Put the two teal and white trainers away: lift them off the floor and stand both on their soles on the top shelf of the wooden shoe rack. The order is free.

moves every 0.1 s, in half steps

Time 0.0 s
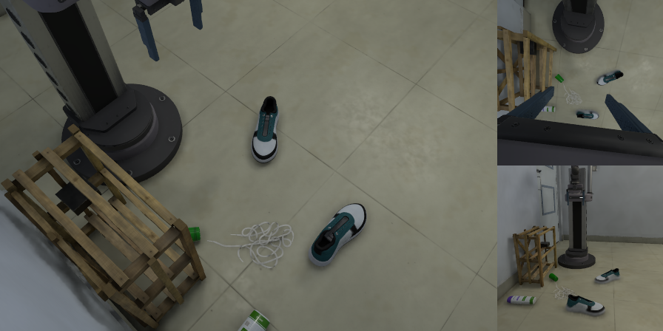C559 R458670437501600500568500574128e407549466

hold
R508508509
R520518520500502500500
R534532535500506500500
R548544550500512500500
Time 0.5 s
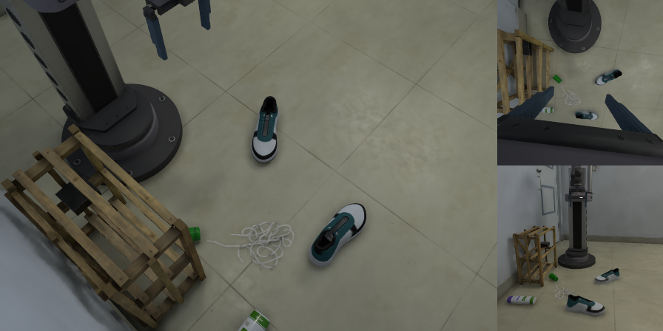C559 R463675442500600500570500571128e411551466

R560552561502522499500
R566554567502530499500
R565552565501534497500
R562550565502536496500
R560548561502538496500
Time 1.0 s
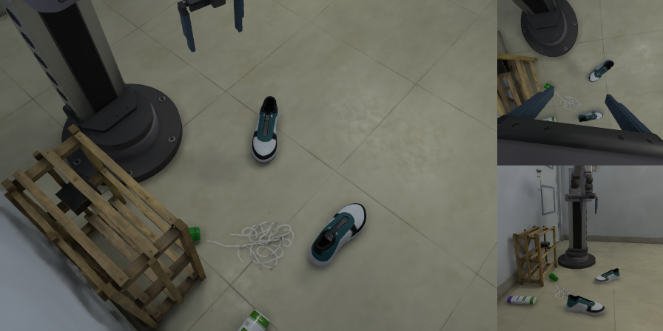C559 R480689460501600501588498548128e428561470

R558544558502538496500
R557544556504538495500
R556546555503538493500
R557550556501540494500
R558550558501538494500
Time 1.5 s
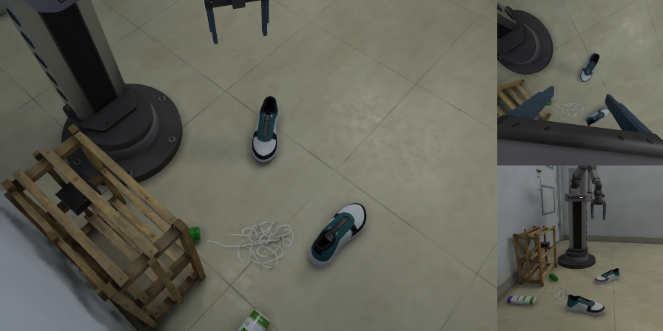C559 R496702476505600501599495513128e441573477

R557558561501536494500
R557564561500536493500
R555568557500530493500
R548566550500522496500
R538558538500514496500
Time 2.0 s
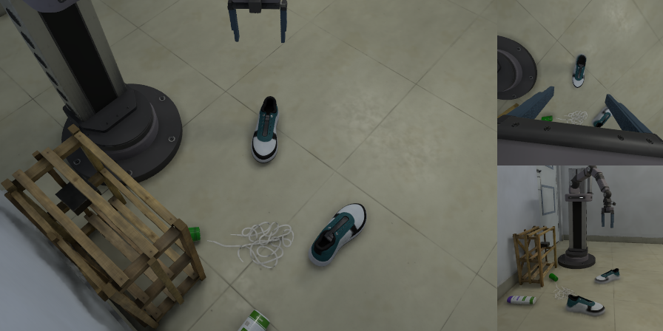C559 R510719491509600499599491486128e451592486

R527546528
R515528516499502498500
R506512506
hold
hold
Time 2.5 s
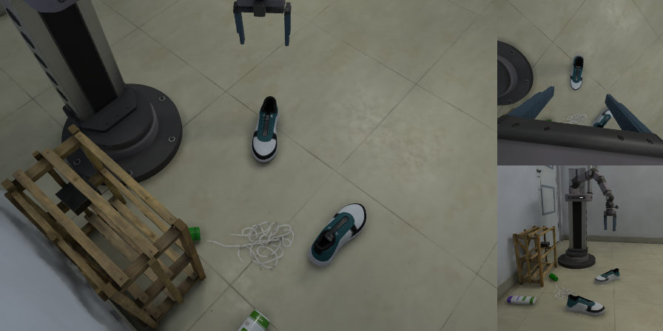C559 R513724494510599498598490484128e453600489

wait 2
R500500500
R500504500
R500510500e500510500
R500518500e499516498
R500524500e499524498
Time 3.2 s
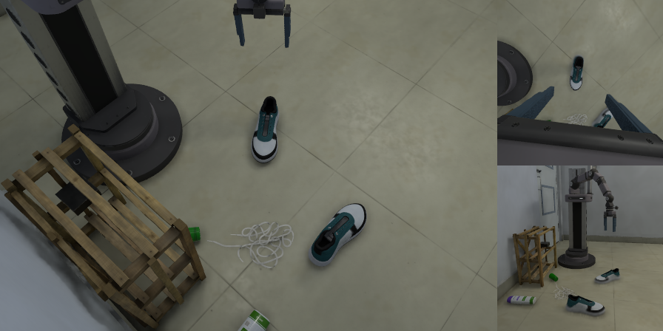C559 R513727494510599498598490484128e453602489

R500530500e499530498
R500536500e499536498
R500542500e500542500
R500550500e502548499
R500550500e502546499
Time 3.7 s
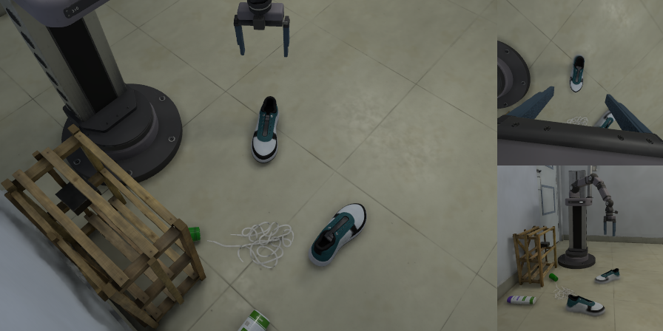C559 R513736494510599498598490484128e453613489

R500542500e502540499
R500534500e500534500
R500536500e500536500
R500536500e500536500
R500534500e499534498
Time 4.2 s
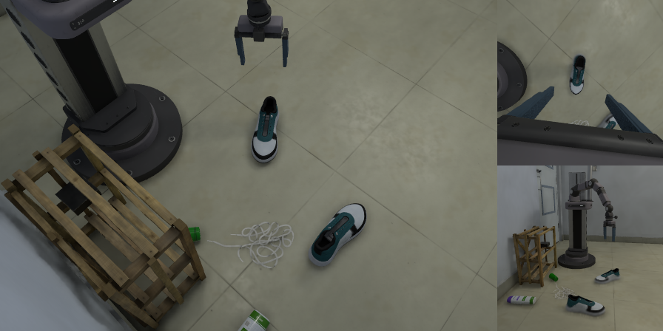C559 R513748494510599498598490484128e453623489

R500536500e499536498
R500538500e500538500
R500538500e500538500
R501538502e500538500
R500538500e500536500
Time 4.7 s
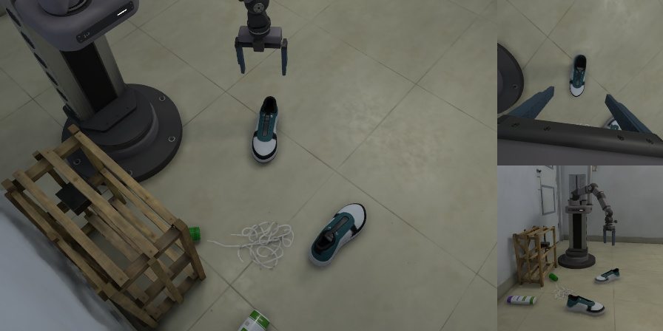C559 R513758494510599498598490484128e453633489

R500534500e499534498
R500538500e499538498
R500542500e499540498
R500540500e500540500
R500538500e499538498
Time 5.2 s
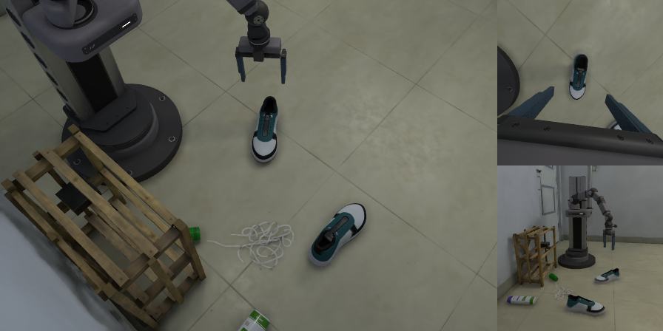C559 R513769494510599498598490484128e453644489

R500542500e500542500
R500542500e500540500
R500536500e500536500
R500534500e499534498
R500538500e499538498
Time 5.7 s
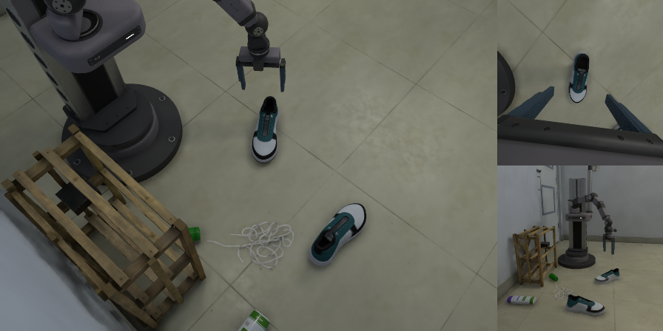C559 R513778494510599498598490484128e453655489

R500542500e500542500
R500544500e500542500
R500540500e500540500
R500540500e499540498
R500540500e499540498
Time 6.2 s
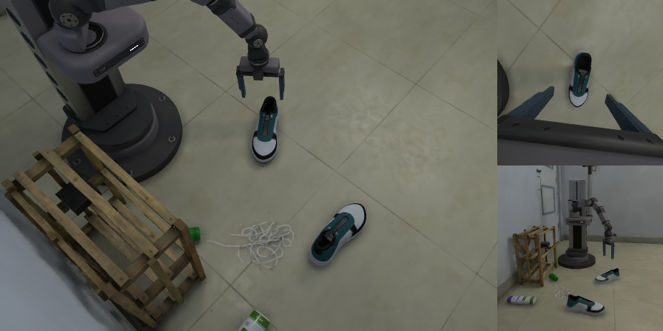C559 R513791494510599498598490484128e453666489

R500542500e500542500
R500542500e500540500
R500538500e500536500
R502534499e500534500
R500534500e499534498
